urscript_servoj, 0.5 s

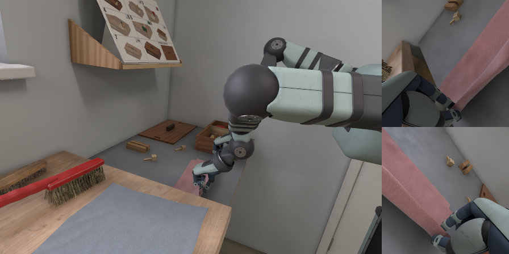R joints 114 10 24 114 25 35 -3, 482 -139 849, -1 -1 -100, 100 4 -1, 0, tips 13 32 103, 15 45 104, 6 38 52, -8 36 47. L joints 93 27 60 114 58 46 -5, 468 112 852, 0 -1 -100, -100 -3 0, 0, tips 12 -29 105, 14 -41 105, 5 -38 52, -8 -36 47. Torso joints 774. Base. Camera 308 689 1259, 34 -88 -32, -92 -39 10
servoj([1.9810, 0.1726, 0.4158, 1.9934, 0.4288, 0.6121, -0.0440]) # right
rq_move(255) # right
set_thumb([0.013, 0.032, 0.103]) # right
set_index([0.015, 0.045, 0.104]) # right
set_middle([0.006, 0.038, 0.052]) # right
set_ring([-0.008, 0.036, 0.047]) # right
servoj([1.6247, 0.4660, 1.0471, 1.9875, 1.0210, 0.7954, -0.0937]) # left
rq_move(255) # left
set_thumb([0.012, -0.029, 0.105]) # left
set_index([0.014, -0.041, 0.105]) # left
set_middle([0.005, -0.038, 0.052]) # left
set_ring([-0.008, -0.036, 0.047]) # left
set_torso([0.774])
set_base([0.000, 0.000, 0.0000])

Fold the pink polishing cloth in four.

servoj([1.8667, 0.1517, 0.3889, 2.0007, 0.4055, 0.7365, -0.0303]) # right
set_thumb([0.014, 0.043, 0.099]) # right
set_index([0.016, 0.035, 0.100]) # right
set_ring([-0.008, 0.035, 0.048]) # right
servoj([1.5333, 0.4407, 0.9887, 1.9912, 0.9614, 0.9083, -0.0835]) # left
set_thumb([0.014, -0.046, 0.099]) # left
set_index([0.017, -0.026, 0.098]) # left
set_middle([0.005, -0.037, 0.053]) # left
set_base([0.000, 0.000, -0.0004])
